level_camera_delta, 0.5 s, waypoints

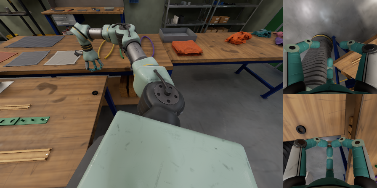R -328 419 582, -1 100 0, 56 0 83, 12, tips 0 -15 132, 12 6 132, -12 6 132. L -492 298 -355, 0 100 0, -98 0 20, 57, tips 0 36 138, 32 -18 138, -32 -18 138. Base. Head -73 50. Camera 1353, 0 77 64, 100 0 0

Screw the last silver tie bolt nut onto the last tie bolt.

R500493500500500500488t500504497i494497496m506497496 L500500501500500500499t500500500i500500500m499500500 B500500500 E500500
